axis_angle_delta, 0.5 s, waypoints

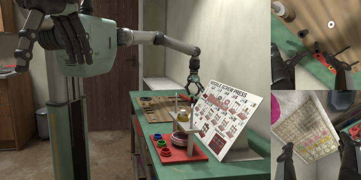R 376 -545 440, 0 0 -100, 0 100 0, 126, tips 0 -75 145, 23 74 147, 0 74 147, -23 74 147. L 478 664 105, -1 0 -100, -98 21 1, 36, tips 0 27 145, 23 -102 130, 0 -26 146, -23 -101 131. Base. Camera 677 -848 469, -39 89 -22, 92 40 -1

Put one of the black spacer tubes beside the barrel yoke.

right position: 0.0 0.0 0.0; rotation: 0.99 0.11 0.00 0.1
left position: -0.3 0.4 -5.2; rotation: 0.00 1.00 0.06 0.1; gripper: 2.6; thumb: 0.0 -0.7 0.0; index: 0.0 0.1 0.0; middle: 0.0 0.6 0.0; ring: 0.0 -0.2 -0.2
base: 0.0 0.0 0.0
